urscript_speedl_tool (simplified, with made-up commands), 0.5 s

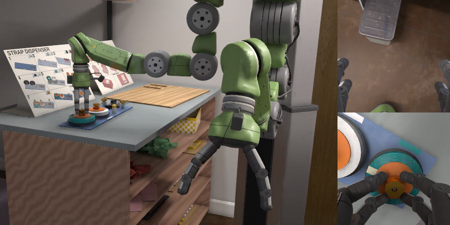R -333 385 1554, 0 100 0, 20 0 -98, 17, tips 19 -17 147, 18 17 146, -18 17 146, -18 -16 146. L 108 316 666, -15 91 -39, -98 -8 20, 126, tips 18 74 147, 18 -74 147, -18 -74 147, -18 74 147. Base. Camera 449, 1 24 97, 100 -3 0

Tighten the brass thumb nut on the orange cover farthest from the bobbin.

right: speedl(in_tool([0.000, 0.001, 0.000, 0.00, 0.00, -2.09]), a=5)
right: rq_move(221)
right: set_thumb([0.000, 0.000, 0.000])
right: set_index([0.000, 0.000, 0.000])
right: set_middle([0.000, 0.000, 0.000])
right: set_ring([0.000, 0.000, 0.000])
left: speedl(in_tool([0.000, 0.000, 0.000, 0.00, 0.00, 0.00]), a=5)
left: rq_move(0)
left: set_thumb([0.000, 0.000, 0.000])
left: set_index([0.000, 0.000, 0.000])
left: set_middle([0.000, 0.000, 0.000])
left: set_ring([0.000, 0.000, 0.000])
set_base([0.000, 0.000, 0.000])
